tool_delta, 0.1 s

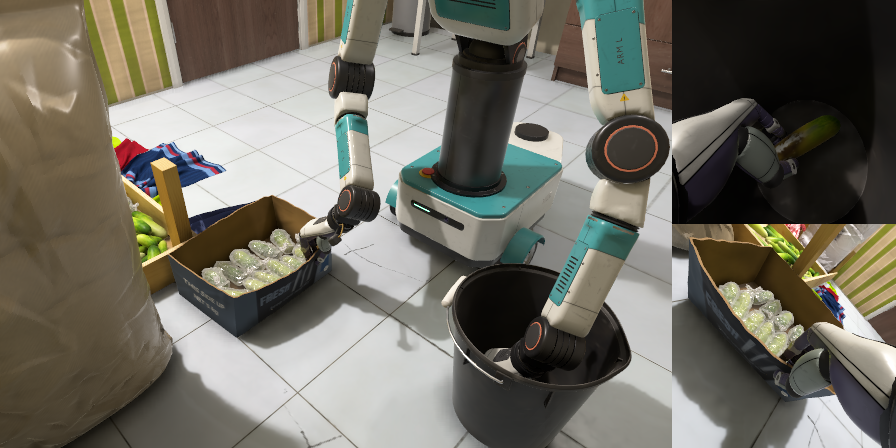R -50 775 886, 0 100 0, -86 0 50, 7, tips 15 43 121, 21 63 123, 4 65 123, -12 64 120, -27 75 108. L 336 832 561, 25 96 -12, 71 -27 -65, 24, tips 14 -24 122, 20 -63 123, 4 -61 123, -12 -59 119, -28 -59 108. Camera 883, 0 60 80, 100 0 0

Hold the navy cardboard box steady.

R500499500500500500493t501501499i500497499m500498499r500498499l500500500 L499499504500500500487t501496499i500501500m500500500l500500500
